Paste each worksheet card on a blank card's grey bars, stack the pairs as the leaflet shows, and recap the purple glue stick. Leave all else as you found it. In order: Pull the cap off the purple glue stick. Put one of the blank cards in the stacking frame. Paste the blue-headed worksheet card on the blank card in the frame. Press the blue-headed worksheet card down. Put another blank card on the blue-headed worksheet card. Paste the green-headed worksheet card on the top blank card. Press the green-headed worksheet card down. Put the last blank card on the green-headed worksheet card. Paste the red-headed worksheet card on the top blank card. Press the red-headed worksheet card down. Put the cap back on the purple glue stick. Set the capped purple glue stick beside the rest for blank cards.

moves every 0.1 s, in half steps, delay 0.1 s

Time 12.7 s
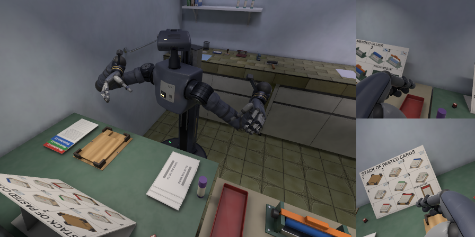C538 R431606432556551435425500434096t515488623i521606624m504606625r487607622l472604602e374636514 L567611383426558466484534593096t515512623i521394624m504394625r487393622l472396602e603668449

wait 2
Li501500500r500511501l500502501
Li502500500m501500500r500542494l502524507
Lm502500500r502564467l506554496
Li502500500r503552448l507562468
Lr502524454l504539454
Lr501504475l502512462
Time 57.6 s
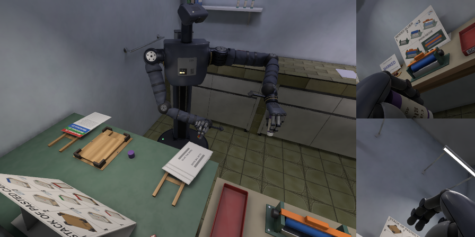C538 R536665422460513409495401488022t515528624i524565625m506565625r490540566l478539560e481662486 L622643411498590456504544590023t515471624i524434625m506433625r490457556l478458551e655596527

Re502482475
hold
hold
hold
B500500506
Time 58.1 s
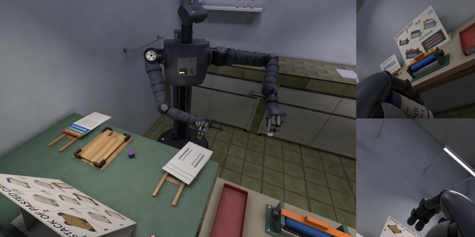C538 R536665422460513409495401488022t515528624i524565625m506565625r490540566l478539560e481659481 L622643411498590456504544590023t515471624i524434625m506433625r490457556l478458551e655596527

B500500521
L501498503 B500500538
R503498503 B500500547
B500500542
R500500500 B500500526
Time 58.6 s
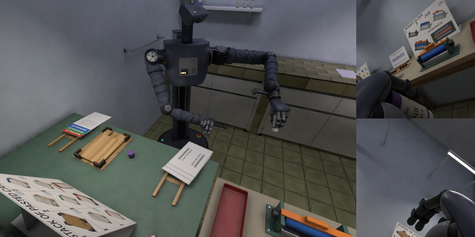C538 R548665424469513406496401488022t515528624i524565625m506565625r490540566l478539560e488659478 L634643422502590456495544590023t515471624i524434625m506433625r490457556l478458551e656596540

hold
R495502496 L495500496
L497500497
hold
hold
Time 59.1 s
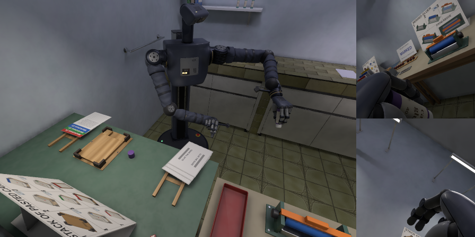C538 R554666426473513405497401487022t515528624i524565625m506565625r490540566l478539560e491659477 L640643427504590456491544589023t515471624i524434625m506433625r490457556l478458551e657596547

hold
hold
R485508493496504501500e495508509
R469520485490508503500e488514517 Lt502485496i499509497m500507498
R452532480485512506500e486518523
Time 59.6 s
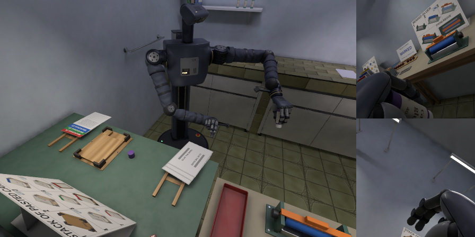C538 R553666425472512405497401489022t515528624i524565625m506565625r490540566l478539560e491659477 L640643427504590456491544589023t515471624i524434625m506433625r490457556l478458551e657596546

R443534474483514507500e492512518
R447530469485512508500e496504505
R459522465490508505500
R469512462495506503500
R477502461
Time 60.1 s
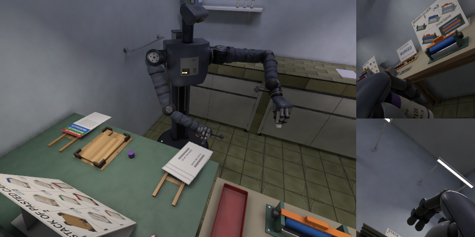C538 R539673418462498408502400502022t515528624i524565625m506565625r490540566l478539560e489661480 L640643427504590456491544589023t515472624i524434624m506434625r490457556l478458551e657596546

R483498463
R486500468
R492500480500500500500
hold
hold
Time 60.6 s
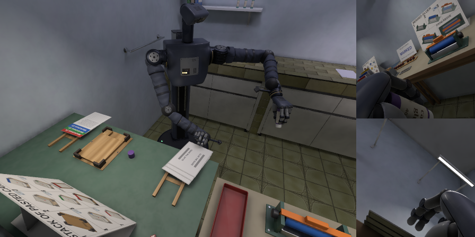C538 R535674409461497408502400502022t515528624i524565625m506565625r490540566l478539560e488660477 L640643427504590456491544589023t515472624i524434624m506434625r490457556l478458551e657596546

Rt500503500i500496500m500495500
Rt500504500i500495500
Ri500495500m500494500
Rt500503501i500495500m500494500
Rt500503501i500495500m500494500
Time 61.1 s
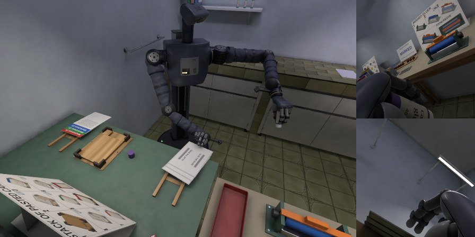C538 R535674409461497408502400502014t515532624i524561625m506560626r490540566l478539560e488660477 L640643427504590456491544589023t515472624i524434624m506434625r490457556l478458551e657596546

Rt500504500i500495500m500494500
Rt500506500i500494500m500494500
Rt500506500i500494500
Rt500506500
Rt500504499i499498499m500498499
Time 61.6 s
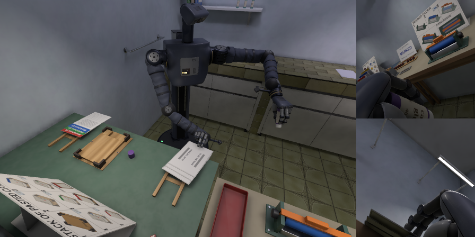C538 R535674409461497408502400502000t515537625i524553626m506552626r490540566l478539560e488660477 L640643427504590456491544589023t515472624i524434624m506434625r490457556l478458551e657596546

Rt501511496i498496498m500494497r500500498l501500498
Rt502517492i497492496m499491494r500500497
R499498502t502519492i498491496m499490494l501501497
R501486509t502519492i498491496m499489494r500500497l501500497
R504470514t502519493m499490495r500500497
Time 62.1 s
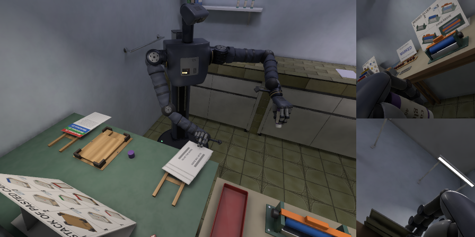C538 R535673410461497408502400502000t515539624i523551625m506551625r490540563l479540557e488660477 L640643427504590456491544589023t515472624i524434624m506434625r490457556l478458551e657596546

R504454512i498492497l500500498
R502444507r500500497l500500498e467506493
R499428502500494500500e456514504
R496420499500488500500r500501497l500501498e446516509
R493434496503478499500e438510502
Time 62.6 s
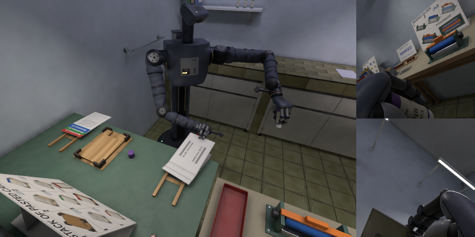C538 R536658412463498407502400502000t515540624i524552625m505551625r490540559l479539554e479662476 L640643427504590456491544589023t515472624i524434624m506434625r490457556l478458551e657596546

R491460495503468499500
R491474495504464499500i497490496r500501498l500501498
R491478495504464499500
R492478497504464499500
R492480497504462499500r499501499l500501499
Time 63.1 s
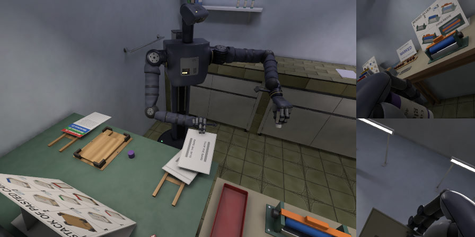C538 R535648410492503400501400497000t515540624i524552626m504551625r490541556l478541551e461662474 L640643427504590456491544589023t515472624i524434624m506434625r490457556l478458551e657596546

R493480496504462499500
R492478493504464499500
R492478493504464499500
R491478495504464499500
R491478495504464499500
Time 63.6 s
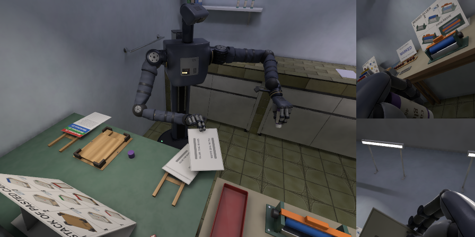C538 R535643409526507404502400493000t515540624i524552626m504551625r490542556l478542551e443655469 L640643427504590456491544589023t515472624i524434624m506434625r490457556l478458551e657596546

R492478493504464499500e444454477
R494480494504466499500t501517493r500501500e450454479
R494482494504470499500e457458483
R496486494504476499500
R497490497502482501500
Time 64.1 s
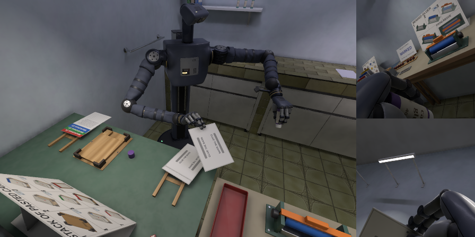C538 R534638408554511416505401489000t514540624i524552626m504551625r490543556l478542551e429644465 L640643427504590456491544589023t515472624i524434624m506434625r490457556l478458551e657596546

R498494499
R498498499500498500500
hold
hold
B500500498
B501500491
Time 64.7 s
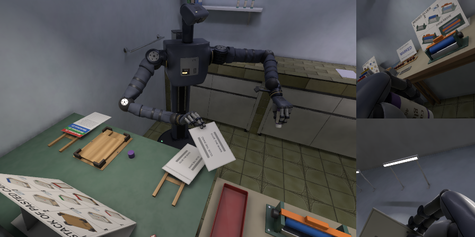C538 R534637408559512420506401489000t514540624i524552626m504551625r490543556l478542551e426641464 L640643427504590456491544589023t515472624i524434624m506434625r490457556l478458551e657596546

B503500479
L497500497 B505500468
R497500497 B506500458
B507500450
B508500441
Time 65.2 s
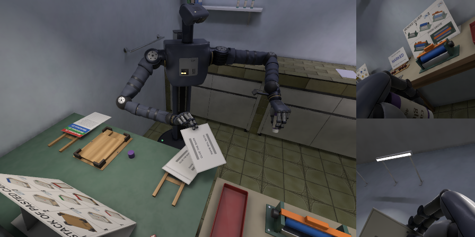C538 R522637405551512415505401488000t514540624i524552626m504551625r490543556l478542551e420641470 L629644415500590456499544590023t515472624i524434624m506434625r490457556l478458551e656596532

R497500501 L498498499 B509499435
Lt503485496i499507498 B510499429
B510499425
B511499422
Rt500517493i497489495 B511499420
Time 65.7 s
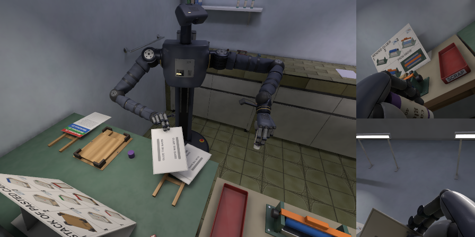C538 R486637403529512405502401488000t514540624i524552626m504551625r490543556l478542551e404641491 L593644386489590457521544587023t516472624i524434624m506434625r490457556l478458551e648596493

R499498502 B511499420
L497500501 B511499421
B511499425
B510499429
L502498501 B509499435
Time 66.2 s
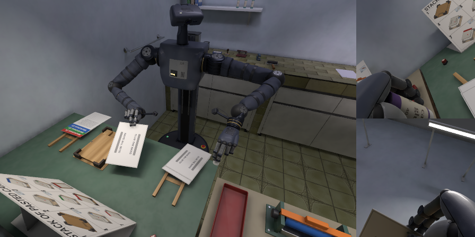C538 R445637412500512401498401488000t514539624i523551625m504551625r490543556l478542551e392641521 L542644364477590462546544577023t516472624i524434624m506434625r490457556l478458551e627596450

B508499442
B507499450
Lt500485496m500505498 B505499459
R503500499 L504500501 B504500469
B503500480
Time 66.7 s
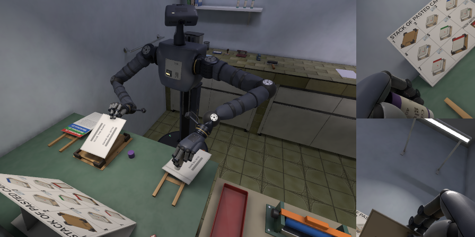C538 R419637425479512403495401488000t514539624i523551625m504551625r490543556l478542551e390641543 L504644359470590468561544566023t516472624i524434624m506434625r490457556l478458551e604596425

L504498501 B502500490
R503498499 L504498499
hold
hold
hold
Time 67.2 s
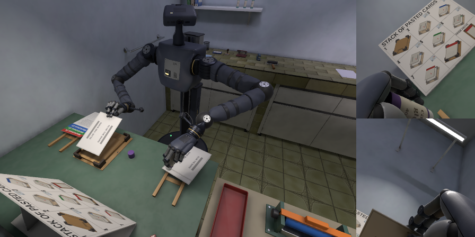C538 R415637428475512404495401489000t514539624i523551625m504551625r490543556l478542551e390641547 L497643358469590469563544564023t515471624i524434624m506433625r490457556l478458551e600596421

hold
R497504501498498506500
R497510501495496509500
R497518501493496515500
R499522502492496516500
